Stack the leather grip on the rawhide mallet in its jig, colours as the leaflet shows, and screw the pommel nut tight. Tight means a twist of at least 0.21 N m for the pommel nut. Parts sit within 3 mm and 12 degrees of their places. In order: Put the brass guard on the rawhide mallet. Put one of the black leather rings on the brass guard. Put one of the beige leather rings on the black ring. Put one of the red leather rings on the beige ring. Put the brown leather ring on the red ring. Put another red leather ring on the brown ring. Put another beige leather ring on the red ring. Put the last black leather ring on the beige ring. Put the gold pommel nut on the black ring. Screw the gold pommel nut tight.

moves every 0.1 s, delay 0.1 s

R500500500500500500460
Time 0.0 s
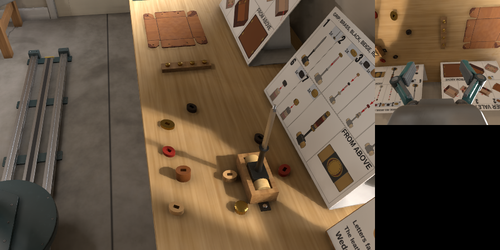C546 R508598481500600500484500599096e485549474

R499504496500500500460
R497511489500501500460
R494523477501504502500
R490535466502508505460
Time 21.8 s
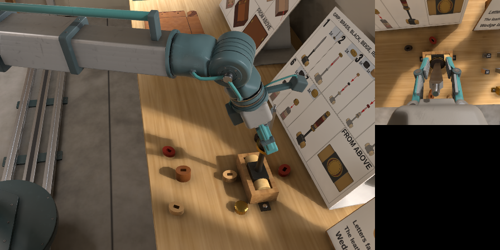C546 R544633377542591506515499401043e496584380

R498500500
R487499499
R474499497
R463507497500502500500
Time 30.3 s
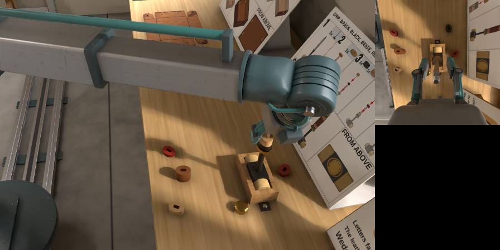C546 R544630376494590542599500516043e524581361

R502495470499499499500
R500493456498497498500
R494496454497494497500
R485501463496493496500
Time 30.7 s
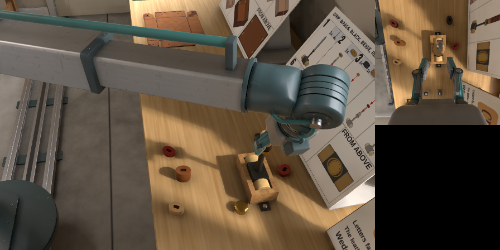C546 R544628366494591541598498518043e524579354

R473510484494489495500
R460519505492485493500
R451526523490480492500
R448530535488478491500
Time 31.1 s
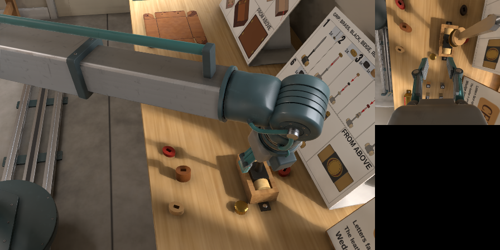C546 R534632361495594533595494532043e516580350

R447531542487476491500
R448531546486475492500
R448531547486475493500
R449531547486475495500
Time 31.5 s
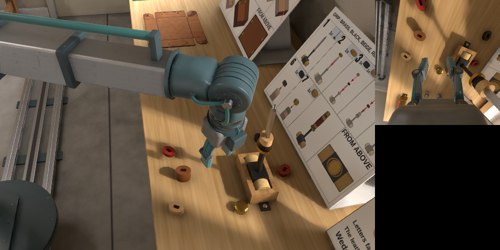C546 R516643376498598517581492558043e496587371

R449531547487477496500
R450529545490481497500
R456525540493487498500
R466520531
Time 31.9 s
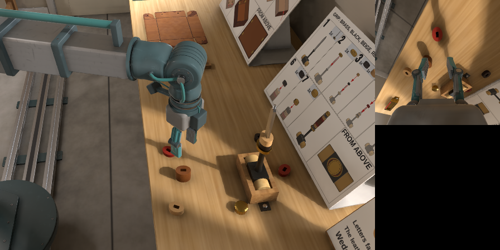C546 R499653392500600502563498578043e477596394

R479512520
R490506510
hold
hold
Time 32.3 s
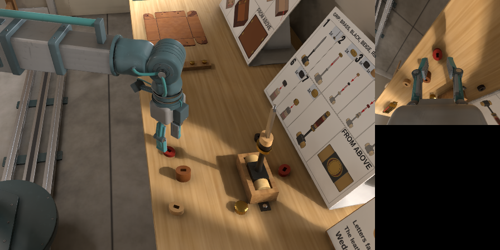C546 R492657399500600500560500580043e467600403

hold
R500507500
R500514500
R500520500
R500521500
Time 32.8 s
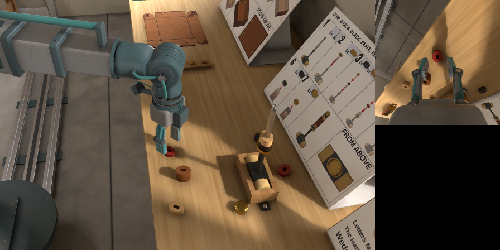C546 R492660399500600500560500580043e467602403

R500518500
R500513500
R500507500
hold
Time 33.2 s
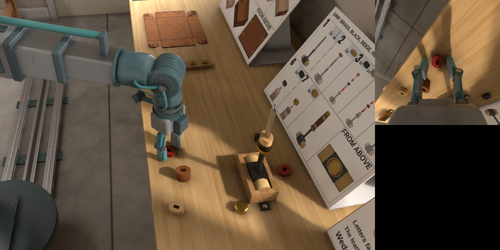C546 R492666399500600500560500580043e467607403

hold
hold
R500500500500500500478
hold
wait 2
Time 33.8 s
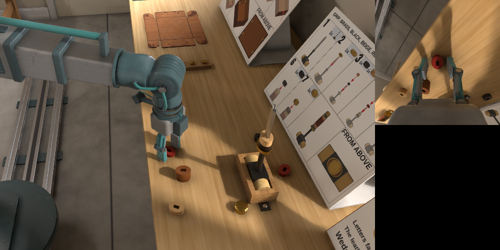C546 R492667399500600500560500580042e467608403

hold
hold
R500498500
R501489500500500500493
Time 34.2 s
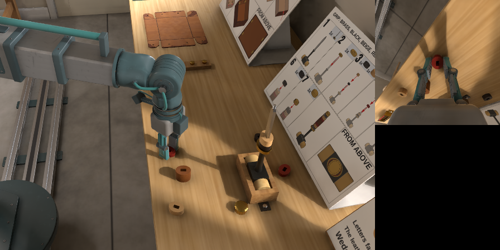C546 R492667399500600500560500580026e467608403

R503476499500501500504
R511458496500504500500
R519443492500509500500
R529435488500515500500
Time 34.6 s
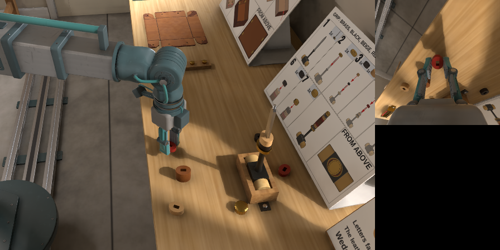C546 R493659398500600500561500579026e468602403

R535433486500520500500
R539433485500524500500
R540433484500525500500
R542434483500526500500
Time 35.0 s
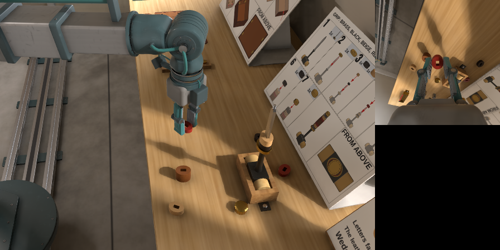C546 R502640394500600500574500568026e479583398

R544436482500526500500
R549441481500526500500
R554447479500525500500
R559458477500521500500
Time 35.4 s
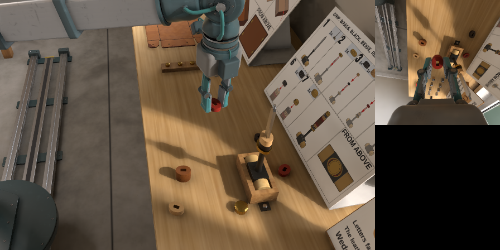C546 R518615388500600500592500539026e494563393

R561470476500517500500
R553484479500510500500
R540494484
R522500491
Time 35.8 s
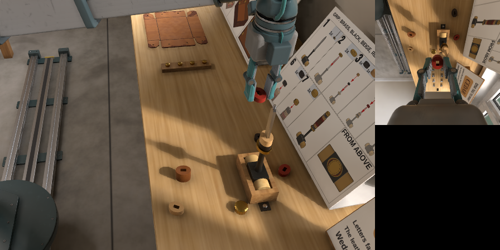C546 R538603379500600500598500518026e515552385

R509501496
hold
hold
R500505500
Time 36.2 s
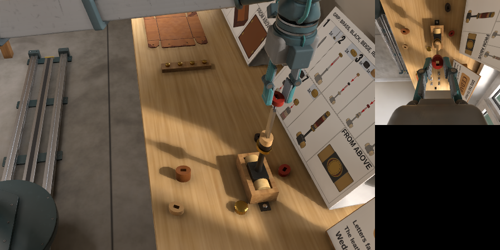C546 R544603377500600500599500517026e520552382

R500510500
R500514500
R500515500
R500520500
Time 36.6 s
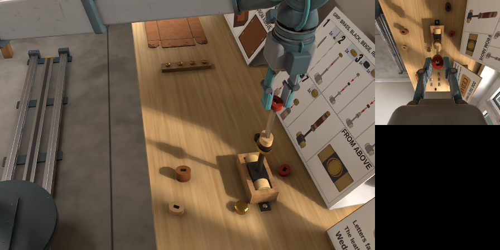C546 R544605377500600500599500517026e520554382

R500527500
R500537500
R500543500
R500541500
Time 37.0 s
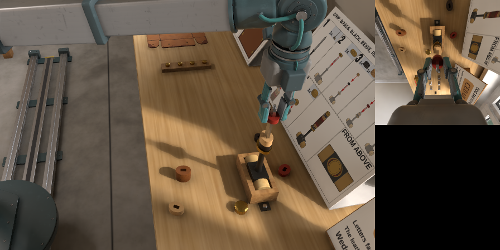C546 R544614377500600500599500517026e520562382

R500534500
R500521500
hold
hold
